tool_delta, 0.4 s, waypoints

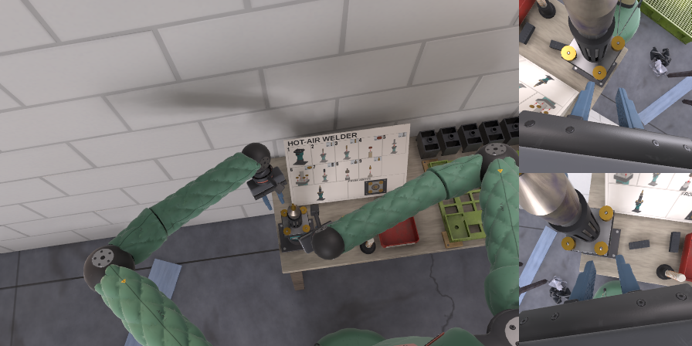R 9 1375 349, -19 91 37, 89 0 45, 32. L -106 1375 451, 20 91 -38, -89 1 -45, 34. Camera 1621, -11 92 37, 99 11 0

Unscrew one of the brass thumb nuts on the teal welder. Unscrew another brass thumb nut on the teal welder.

R507495542500501500500 L508487544500499501500
